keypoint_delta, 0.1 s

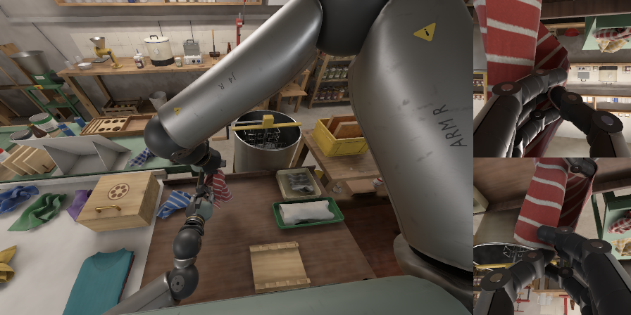R -79 428 366, 11 86 51, -99 8 7, 0, tips 0 -7 145, 23 -5 144, 0 10 150, -23 -6 144. L -125 569 339, 4 39 92, -99 -7 7, 0, tips 0 7 146, 23 5 144, 0 -8 149, -23 4 144. Base. Camera 779, 0 73 69, 100 0 0

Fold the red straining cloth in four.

R508500500493504496493505492t500511495i500501500m500485494r500501500 L487491500513512495512514492t500487494i500500500m500513495r500501500 B500500500
